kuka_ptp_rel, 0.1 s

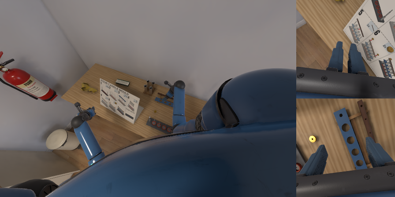R joints 28 2 101 15 -94 121, 463 -357 958, 26 15 -95, 54 -84 1, 82. L joints 13 -5 109 14 -61 160, 550 276 1013, 70 -6 -71, -8 -100 0, 16. Torso joints 830. Base. Camera 92 -25 1739, 46 -18 -87, -37 -93 0

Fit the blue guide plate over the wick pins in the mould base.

R: PTP_REL {A1 -0.62, A2 1.45, A3 -2.75, A4 -2.92, A5 -0.87, A6 -2.04}
L: PTP_REL {A1 -0.03, A2 0.03, A3 -0.05, A4 -0.03, A5 0.01, A6 0.03}
